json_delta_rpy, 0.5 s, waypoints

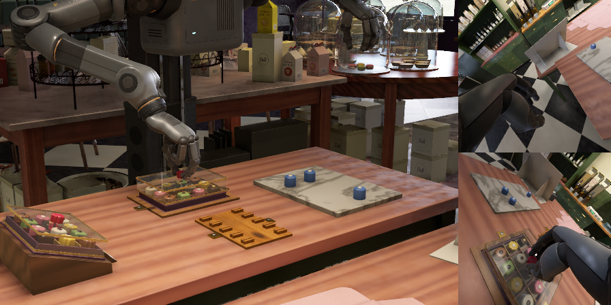R 427 -400 67, 0 0 -100, 96 27 0, 14, tips 17 31 123, 25 62 125, 6 61 125, -14 43 56. L 451 244 291, 0 0 -100, -100 0 0, 32, tips 17 -23 124, 26 -71 125, 6 -71 124, -15 -72 121. Camera 1509 -1359 506, -67 69 -27, 72 70 -1

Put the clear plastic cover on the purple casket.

{"right": {"position": {"x": 0.1, "y": -0.2, "z": -9.3}, "rotation": {"roll": 0.0, "pitch": 0.0, "yaw": -0.1}, "grip": 0.00, "thumb": {"thumb_x": 0.8, "thumb_y": 13.0, "thumb_z": -3.9}, "index": {"index_x": -1.0, "index_y": -6.4, "index_z": -2.0}, "middle": {"middle_x": 0.0, "middle_y": -5.6, "middle_z": -2.2}, "ring": {"ring_x": 0.1, "ring_y": 0.1, "ring_z": 0.0}}, "left": {"position": {"x": -0.1, "y": 0.1, "z": 0.1}, "thumb": {"thumb_x": 0.1, "thumb_y": 0.2, "thumb_z": 0.0}, "index": {"index_x": -0.1, "index_y": -0.2, "index_z": 0.0}, "middle": {"middle_x": 0.0, "middle_y": 0.2, "middle_z": 0.0}, "ring": {"ring_x": -0.3, "ring_y": 0.5, "ring_z": 0.0}}}
